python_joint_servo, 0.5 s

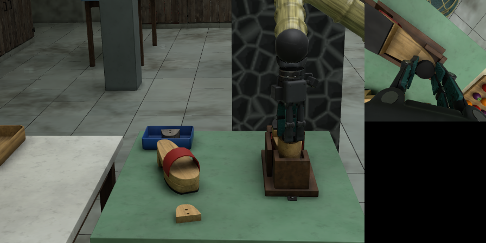R joints 126 12 70 104 -57 -73 70, 602 156 163, -1 0 -100, -18 98 0, 41. Torso joints 461. Camera 930 1662 704, -3 -95 -31, -100 4 -3
arm.servo_j([2.198, 0.208, 1.214, 1.814, -0.990, -1.268, 1.221])
arm.gripper.move(0.041)
torso.move(0.461)

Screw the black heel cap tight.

arm.servo_j([2.235, 0.195, 1.177, 1.814, -0.963, -1.245, 1.408])
arm.gripper.move(0.033)
torso.move(0.459)
